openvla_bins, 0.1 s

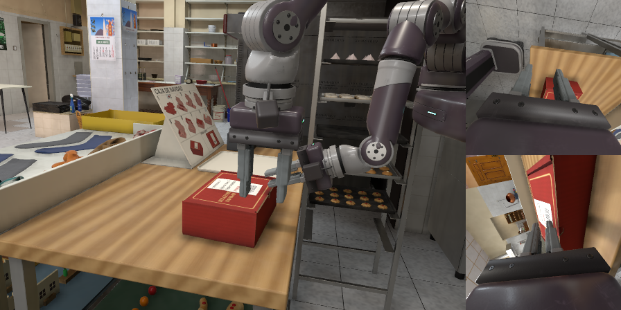R 89 51 786, -90 26 34, 32 94 13, 14. L 45 50 512, -3 94 33, -95 -12 27, 43. Base. Camera 347, 4 -97 -25

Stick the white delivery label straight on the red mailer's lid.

121 126 130 123 132 110 38 128 128 128 128 128 128 118 128 128 128
